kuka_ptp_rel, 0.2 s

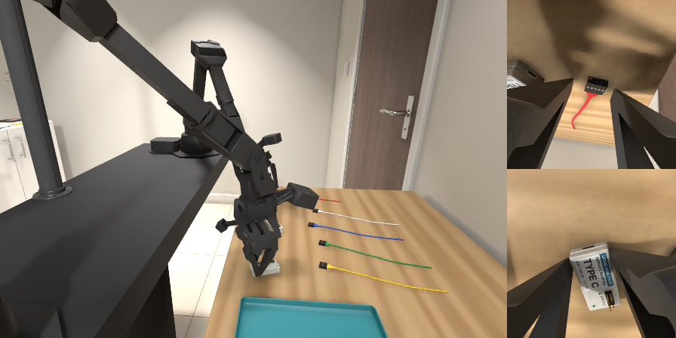R joints 40 19 114 -2 42 22, 365 -224 16, 8 3 -100, -34 94 0, 28. L joints 52 21 124 -92 20 117, 390 159 15, 61 -22 -76, 35 94 1, 28. Camera 391 -637 337, -8 95 -32, 100 8 0

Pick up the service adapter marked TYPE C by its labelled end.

R: PTP_REL {A1 0.01, A2 0.00, A3 0.16, A4 -0.14, A5 -0.29, A6 0.15}
R: GRIP(19.3)
L: PTP_REL {A1 0.08, A2 0.07, A3 -0.11, A4 0.00, A5 -0.11, A6 -0.12}
L: GRIP(8.2)
